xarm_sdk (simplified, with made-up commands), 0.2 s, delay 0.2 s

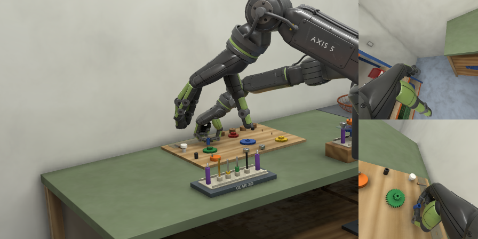R 634 -451 871, 6 2 -100, 95 32 6, 4, tips 17 30 107, 19 55 108, 7 44 74, -10 40 65, -21 39 59. L 313 474 1224, 0 0 -100, -100 0 0, 96, tips 15 12 123, 21 -106 124, 4 -106 125, -13 -107 122, -28 -104 102. Base. Camera 6 1472 1517, 34 -90 -26, -94 -34 -6
right.set_servo_cartesian([633.9, -451.4, 870.8, 176.4, 0.1, 108.6])
right.set_gripper_position(35)
right.move_thumb(17.4, 30.3, 106.8)
right.move_index(18.7, 54.6, 108.2)
right.move_middle(6.6, 43.8, 73.7)
right.move_ring(-9.7, 40.1, 65.4)
right.move_little(-21.2, 39.2, 59.0)
left.set_servo_cartesian([312.8, 474.5, 1224.1, 179.9, -0.1, -90.0])
left.set_gripper_position(850)
left.move_thumb(15.0, 12.0, 123.1)
left.move_index(21.1, -105.6, 124.2)
left.move_middle(4.0, -106.2, 125.3)
left.move_ring(-12.6, -106.9, 121.5)
left.move_little(-28.2, -104.4, 102.2)
base.move(0.0, 0.0, 0.0)

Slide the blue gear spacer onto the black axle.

right.set_servo_cartesian([624.5, -428.3, 930.8, 176.4, 0.1, 107.1])
right.set_gripper_position(0)
right.move_thumb(17.4, 33.5, 105.6)
right.move_index(19.7, 50.6, 106.2)
right.move_middle(6.6, 43.9, 68.5)
right.move_ring(-9.7, 40.1, 61.1)
right.move_little(-20.2, 39.2, 56.0)
left.set_servo_cartesian([312.6, 474.5, 1224.2, 180.0, 0.0, -90.0])
base.move(0.0, -0.1, 0.0)
